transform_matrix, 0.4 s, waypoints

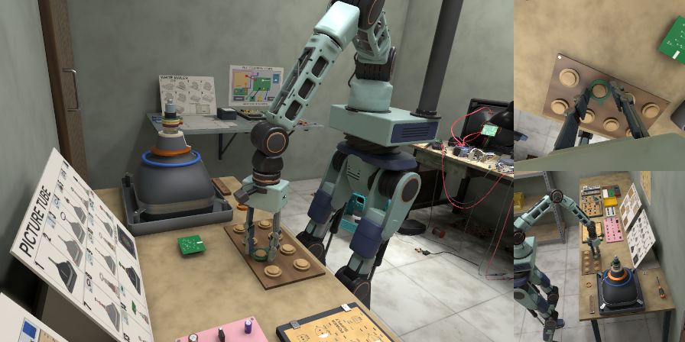R 511 200 27, 0 0 -100, 60 -80 0, 48. Base. Camera 857 801 480, -44 -83 -34, -89 45 6
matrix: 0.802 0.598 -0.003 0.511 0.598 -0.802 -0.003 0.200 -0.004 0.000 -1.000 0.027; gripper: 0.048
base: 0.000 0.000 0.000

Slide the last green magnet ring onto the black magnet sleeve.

matrix: 0.871 0.491 -0.001 0.537 0.491 -0.871 0.002 0.120 0.000 -0.002 -1.000 0.140; gripper: 0.037
